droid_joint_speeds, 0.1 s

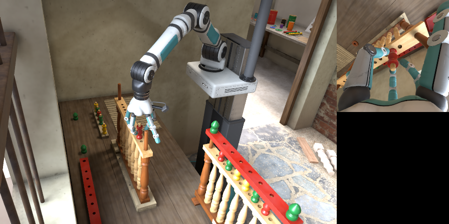R joints -35 45 72 -1 63 35, 605 379 353, 2 0 -100, 100 1 2, 38, tips 0 -27 146, 111 -36 131, 16 22 147, -16 22 147, -110 -36 132. Torso joints 866. Base. Camera 890 1251 1004, -36 -77 -52, -92 38 7

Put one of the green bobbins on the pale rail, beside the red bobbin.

[0.01, -0.12, -0.05, 0.00, 0.16, -0.02, 0.76, 0.000, 0.000, 0.000, 0.000, 0.000, 0.000, 0.000, 0.000, 0.000, 0.000, 0.000, 0.000, 0.000, 0.000, 0.000, 0.000, 0.000, 0.000, 0.00]
